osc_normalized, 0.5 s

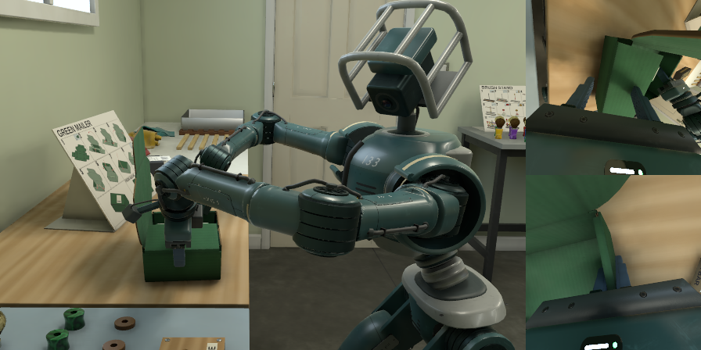R 528 -171 23, 46 0 -89, 1 -100 1, 9. L 510 83 88, 1 -58 -81, 1 -81 58, 67. Base. Camera 462 1113 481, -11 -97 -23, -99 11 2

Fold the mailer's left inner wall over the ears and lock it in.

[0.000, 0.000, 0.000, 0.000, 0.000, 0.000, 1.00, -0.005, -0.064, -0.012, -0.008, 0.010, 0.002, -0.09, 0.000, 0.000, 0.000]
